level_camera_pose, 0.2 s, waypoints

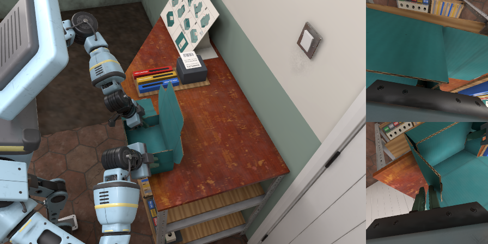R -25 990 573, 50 76 41, -22 -34 91, 10. L -76 1101 819, 49 86 14, -24 -2 97, 3. Base. Camera 1120, 6 79 61, 100 -8 0
R494748393550576541478466591010 L481775455549586514476498597003 B500500500

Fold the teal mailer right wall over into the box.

R495749397550581531477478595043 L481779456550585518476494597000
